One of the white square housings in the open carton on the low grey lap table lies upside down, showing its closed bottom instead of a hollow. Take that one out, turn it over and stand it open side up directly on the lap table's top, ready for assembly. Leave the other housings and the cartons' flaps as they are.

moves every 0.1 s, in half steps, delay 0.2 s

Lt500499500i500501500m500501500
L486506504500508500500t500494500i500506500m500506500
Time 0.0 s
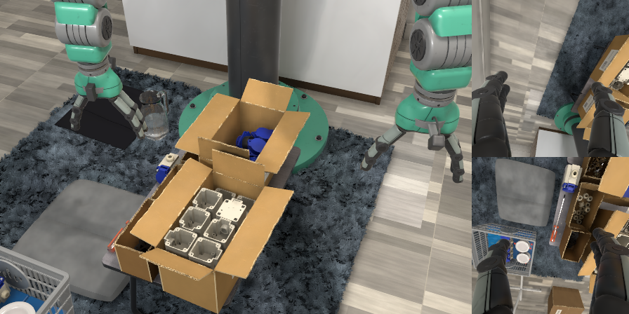C543 R427678468500600500599500486126t500425646i512574647m488574647e432550494 L571655411500600500401500514126t500575645i512426647m488426647e564548461

L464512507500522500500t500488500i500512500m500512500
L450516511500532500500t500488500i500512500m500512500
L446516511500536500500t500490500i500511500m500511500
L444518513500536500500t500493500i500511500m500511500
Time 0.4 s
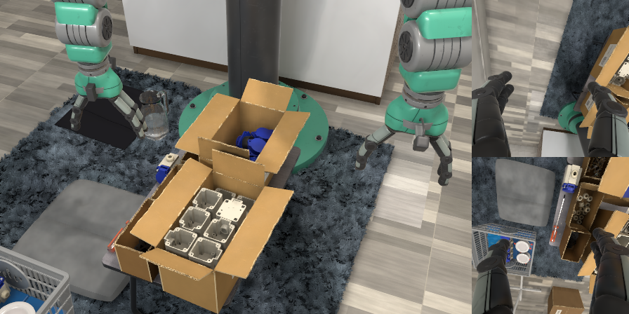C543 R427678468500600500599500486126t500425646i512574647m488574647e432550494 L566657412500600500403500525114t500566646i512435647m488435647e562548461

L442518513500536500500t500495500i500511500m500511500
L444518513500536500500t500495500i500511500m500511500
L442516511500536502500t500494500i500511500m500511500
L444516511500536502500t500493500i500511500m500511500
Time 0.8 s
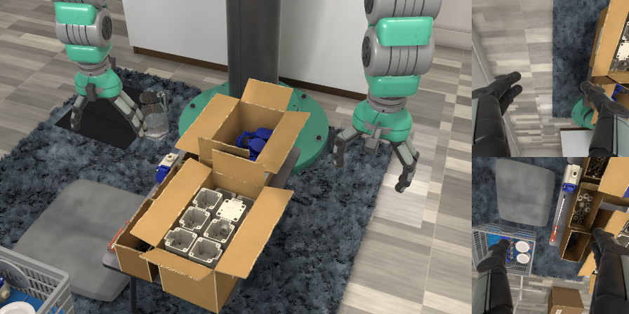C543 R427678468500600500599500486126t500425646i512574647m488574647e432550494 L554661415501600500413501550092t500557646i512448647m488448647e554549462

L444518511500536500500t500492500i500512500m500512500
L444518511500534500500t500491500i500512500m500512500
L446518513500534500500t500491500i500512500m500512500
L446518513500536500500t500491500i500512500m500512500
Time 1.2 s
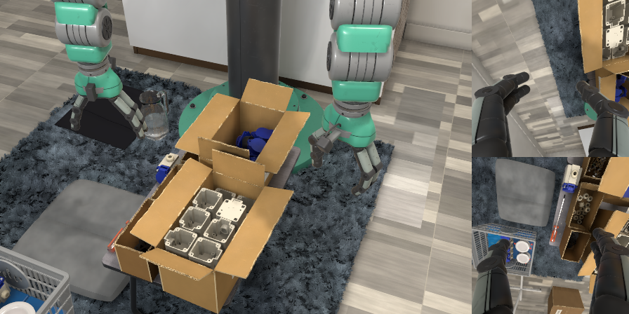C543 R427678468500600500599500486126t500425646i512574647m488574647e432550494 L541665417501600500430500571071t500549646i512461647m488461647e546551462

L444518513500536502500t500491500i500513500m500513500
L444518513500536502500t500489500i500512500m500512500
L446520513500534500500t500488500i500506500m500506500
L444520513500536500500t500487500i500505500m500505500
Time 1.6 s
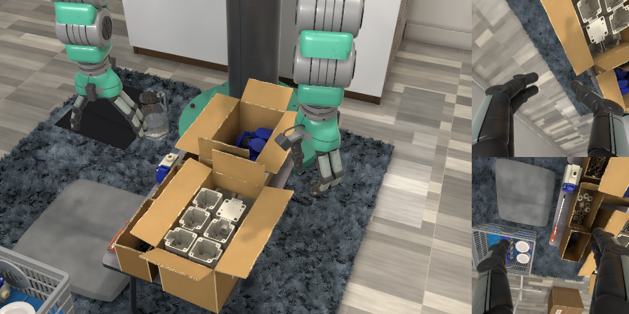C543 R427678468500600500599500486126t500425646i512574647m488574647e432550494 L529669419500600500451500587046t500539646i512475647m488475647e538553463

L444518511500536500500t500487500
L444516511500536502500t500496499i500505499m500505499
L444516511500534502500t500490496i500509497m500509497
L444516511500534500500t500497499i500501499m500501499
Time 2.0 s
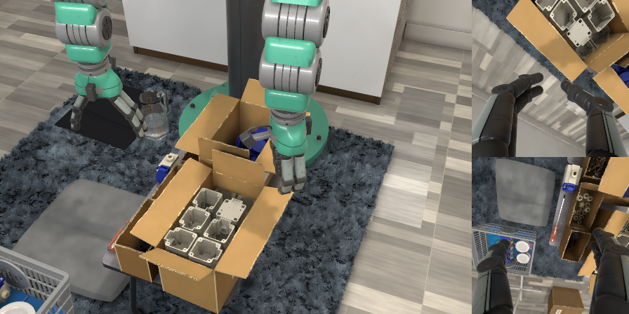C543 R427678468500600500599500486126t500425646i512574647m488574647e432550494 L517673422501600500477500597025t500523646i512481647m488481647e530557464

L444516511500536500500t500497501i500498501m500498501
L446522513500536500500
L450530515500536500500t500500501i500497501m500497501
L458542517500536502500
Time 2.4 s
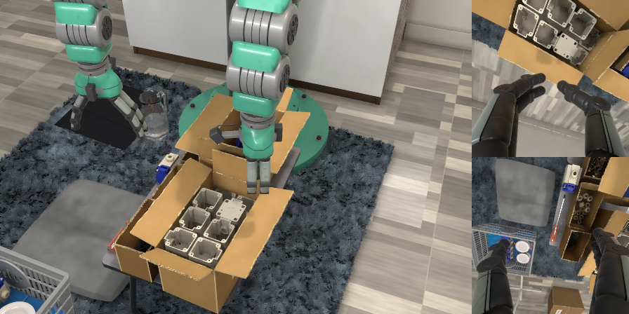C543 R427678468500600500599500486126t500425646i512574647m488574647e432550494 L505676424500600500503500600018t500519645i512484646m488484646e523562466

L466552517500534502500
L474556518500532500500
L478554518500530500500
L484538512498522502500
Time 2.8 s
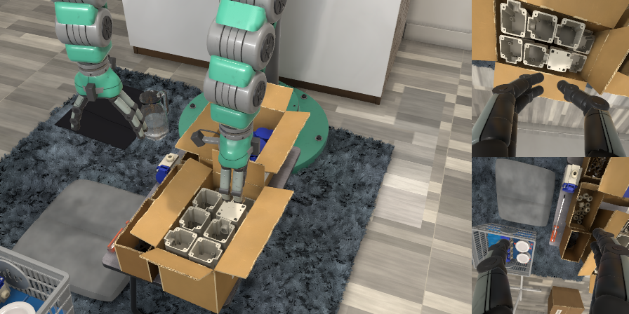C543 R427678468500600500599500486126t500425646i512574647m488574647e432550494 L496686428500600500529500596020t500519646i512482647m488482647e518571468

L492520506498512502500
L498510502
hold
hold
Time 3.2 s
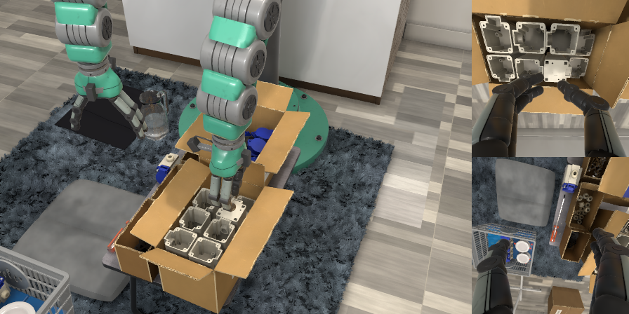C543 R427678468500600500599500486126t500425646i512574647m488574647e432550494 L493693430500600500542500591020t500519646i512482647m488482647e516579470

hold
hold
L500518508
L498534514
L498538514
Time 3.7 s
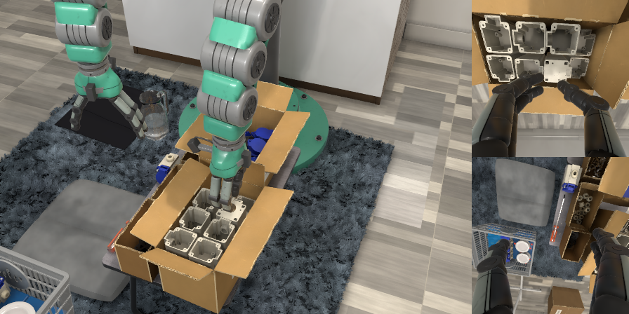C543 R427678468500600500599500486126t500425646i512574647m488574647e432550494 L493694430500600500542501591020t500519646i512482647m488482647e516580470

L498532508e488524504
L500524502e488518502
L500514500
L500506500
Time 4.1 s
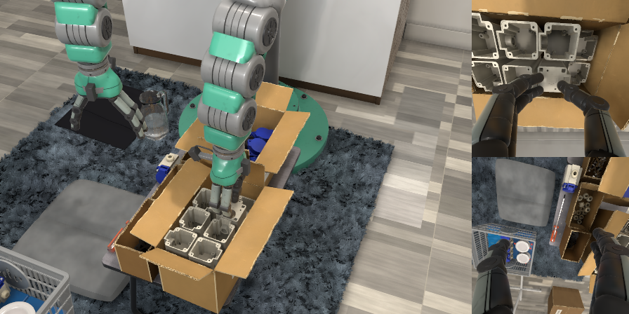C543 R427678468500600500599500486126t500425646i512574647m488574647e432550494 L492702433500600500542500591020t500519646i512482647m488482647e515586471

hold
L498502500
hold
hold
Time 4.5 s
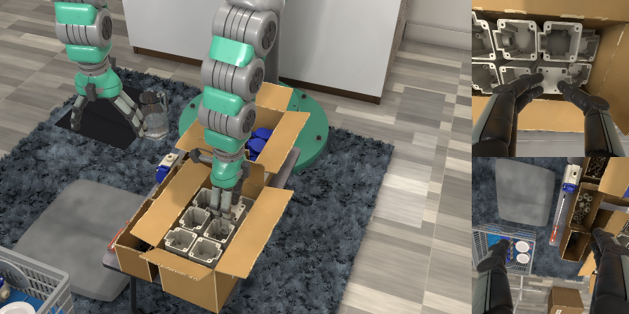C543 R427678468500600500599500486126t500425646i512574647m488574647e432550494 L493703433500600500542500591020t500519646i512482647m488482647e514587471

L502502506
L506502512
L508502512
L508502512
L508502514
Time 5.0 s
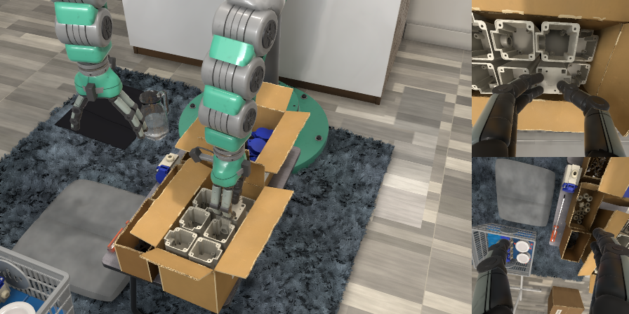C543 R427678468500600500599500486126t500425646i512574647m488574647e432550494 L493703434500600499542501591019t500519645i512482647m488482647e515586471

L506502514
L506502514t500501500
L506500512
L504496506
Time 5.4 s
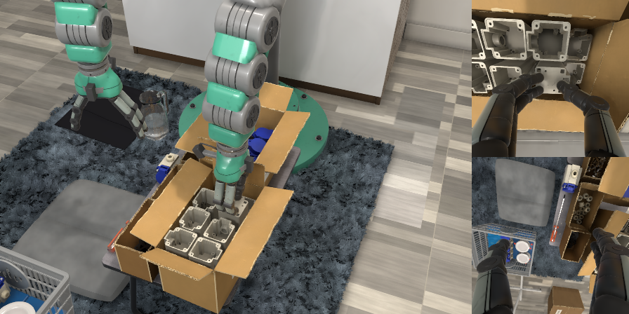C543 R427678468500600500599500486126t500425646i512574647m488574647e432550494 L495703437500600500542500591019t500519645i512482647m488482647e515584472

L502490502
hold
L500496500
hold
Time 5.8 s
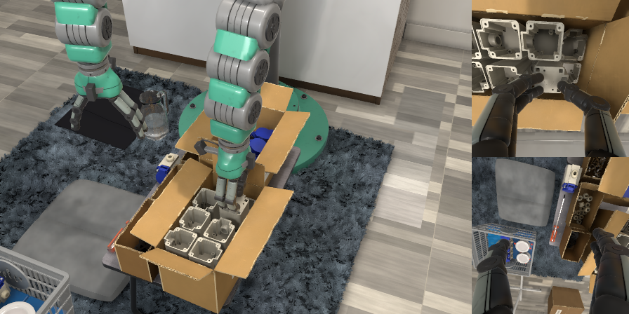C543 R427678468500600500599500486126t500425646i512574647m488574647e432550494 L495702438500600499542501591020t500519645i512482647m488482647e515582472

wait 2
Lt500506500i500494500m500494500
Lt500511500i500489500m500489500
Lt500516500i500484500m500484500
Lt500516500i500483500m500483500
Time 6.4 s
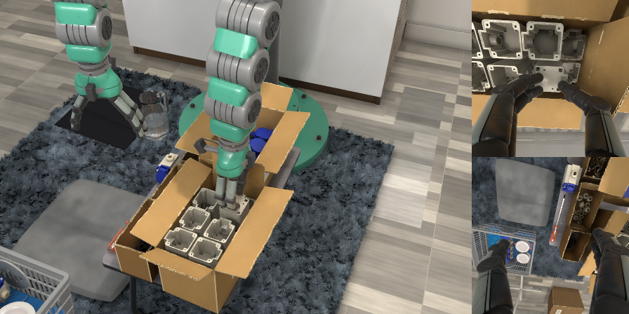C543 R427678468500600500599500486126t500425646i512574647m488574647e432550494 L495701438500600500542500591025t500522645i512480647m488480647e515581472

Li500488500m500488500
hold
hold
hold
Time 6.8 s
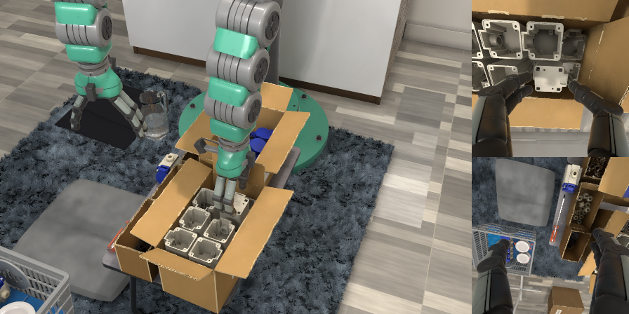C543 R427678468500600500599500486126t500425646i512574647m488574647e432550494 L495701438500600500542500591059t500539645i512463647m488463647e515581472

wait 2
L498500502
hold
L498504500
L500508500
L500512500
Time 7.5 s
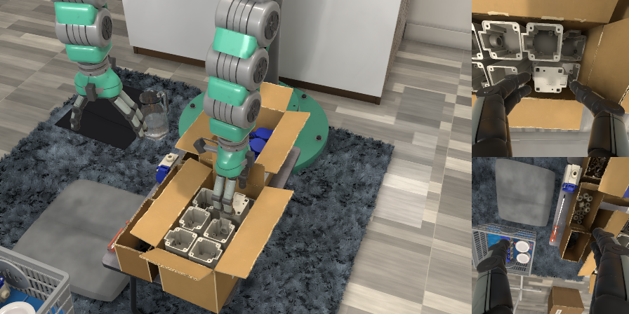C543 R427678468500600500599500486126t500425646i512574647m488574647e432550494 L495701438500600500542500591062t500540645i512461647m488461647e514582472

L500514500
L500516500
L500516500
L500514500
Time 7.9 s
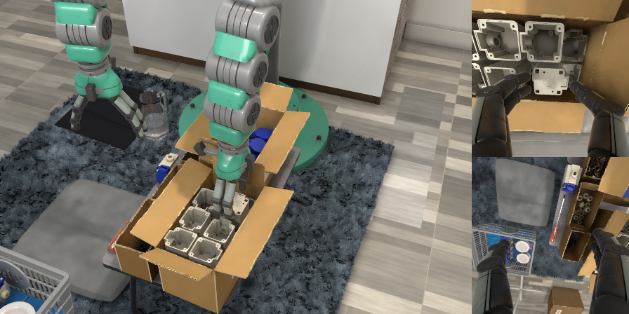C543 R427678468500600500599500486126t500425646i512574647m488574647e432550494 L495704438500600500542500591062t500540645i512461647m488461647e515584472

L498512500500500500500
L498508498
hold
hold
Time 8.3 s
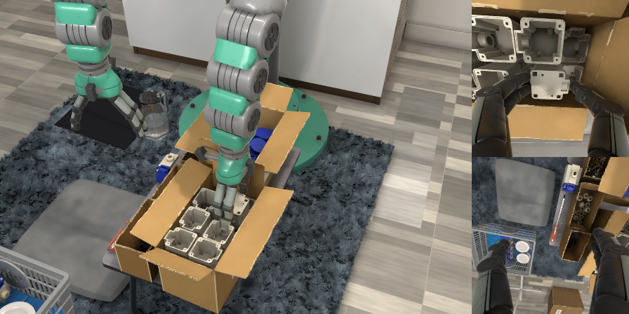C543 R427678468500600500599500486126t500425646i512574647m488574647e432550494 L495707439500600500542500591062t500540645i512461647m488461647e515588472

L500500500
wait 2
Lt500495500i500505500m500505500
hold
Lt500495500i500505500m500505500
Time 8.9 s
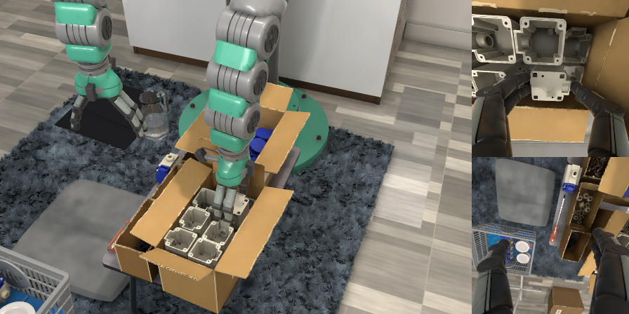C543 R427678468500600500599500486126t500425646i512574647m488574647e432550494 L495707438500600500542500591062t500540645i512461647m488461647e515588472

Lt500499500i500501500m500501500
Lt500494499i500504499m500504499
Lt500489498i500508499m500508499
Lt500486497i500510498m500510498
hold
Lt500486497i500511498m500511498
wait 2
R510494506498504486500t500505500i500495500m500495500 L498482498
R522486510496510472500t500511500i500489500m500489500 L498462498
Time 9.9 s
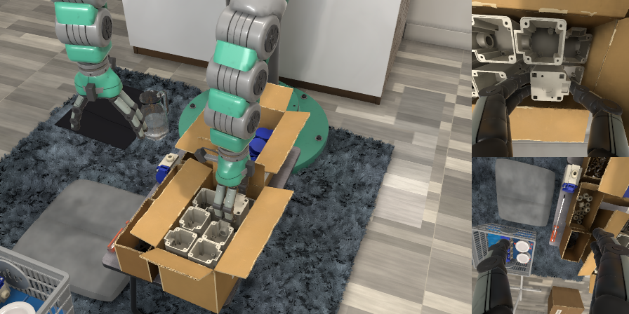C543 R427678468500600500599500486126t500425646i512574647m488574647e432550494 L495707438500600500542500591053t500535645i512465647m488465646e515588472

R526484510497512466500t500511500i500489500m500489500 L498440496
R528484512497510466500t500510499i500489499m500489499 L500426498
R528486514497510466500t500507500i500489500m500489500 L500412500506498506500
R528486514497510466500t500506500i500489500m500489500 L500410502510494514500
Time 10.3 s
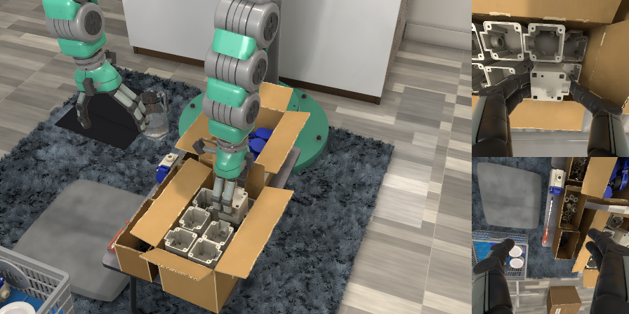C543 R432675470519598497596481480110t500436646i512563647m488563647e421548497 L494698438500600499542501591053t500535645i512465647m488465646e514576472

R526486514497510466500t500506500i500488500m500488500 L500428508514492524500
R526486512497512466500t500506500i500489500m500489500 L504450516520490530500
R528486512497512464500t500507500i500489500m500489500 L502458516522490532500
R526486512497510464500t500508500i500495500m500495500 L502458514519490534500
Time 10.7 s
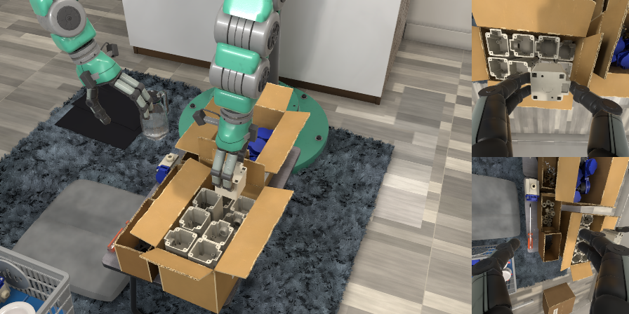C543 R438672472540592492588460474091t500443646i512551647m488551647e413550502 L494682439490599504539500592053t500535645i512465647m488465646e520563471

R524484512497510466500t500509500i500496500m500496500 L502458516519490534500
R524484510497510466500t500509500 L502460516519490534500
R528486512497510466500t500500499i500496500m500496500 L500466518519490534500
R528488512497512466500t500507499i500490499m500490499 L500476524519490534500
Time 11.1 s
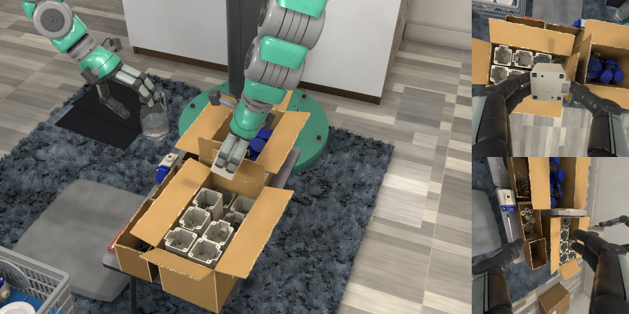C543 R445668476563576485570436468072t500453646i512542647m488542647e403557510 L494672443463592517531495595053t500535645i512465647m488465646e539559467

R528488514497512464500t500501500i500500499m500500499 L498486526519490534500e574536497
R528488514497510464500t500506500i500498500m500498500 L498492528519490534500
R526488512497510466500t500501500i500505500m500505500 L498492530519490534500
R528488512497510466500 L498494530519490534500
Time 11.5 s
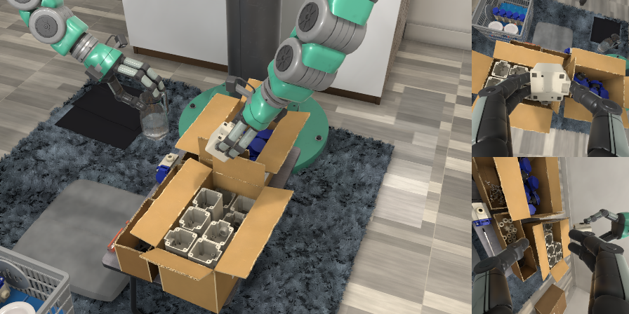C543 R451665478578558478549420465062t500458645i512537646m488537646e399566516 L494667448441577524526489596053t500535645i512465647m488465646e553564467

R530488510495510464500t500499500i500503500m500503500 L498496530517490534500
R534490507495512464500 L497498534517490534500
R538496499497512466500 L498496530517490534500
R544502491497510466500 L498496530519490534500
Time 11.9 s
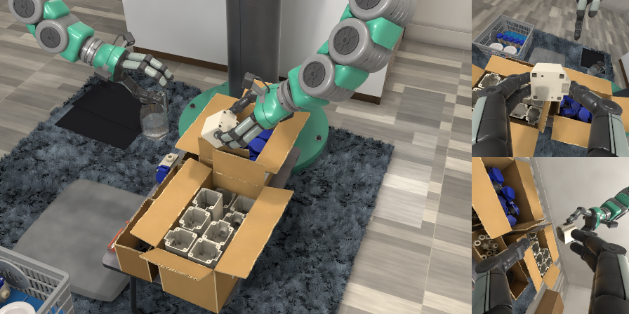C543 R457662480588538471527411464064t500459645i512540646m488540646e399574518 L492665455425560528522483596053t500535645i512465647m488465646e563572468

R550504481494510468500 L498496532519490534500
R548508481496510470500 L498498532518490532500
R530504486498506482500 L495496534518490532500e528568514
L495498534520490532500e512564508
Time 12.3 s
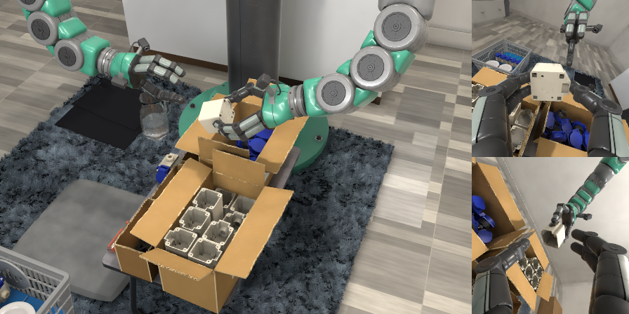C543 R467661478592515463502406466065t500459645i512540646m488540646e405589517 L492664461411536528520476595053t500535645i512465647m488465646e573586471

L496496532518490532500e506564510
L496496530516490530500e504564514
L498500520512494520500e502544510
Le500520504
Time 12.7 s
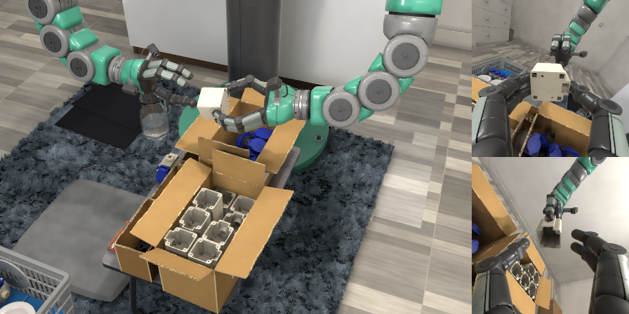C543 R470661476591508460493406466065t500459645i512540646m488540646e408594516 L490662469403507522519468593053t500535645i512465647m488465646e578602475

hold
hold
R522504492
R542506483
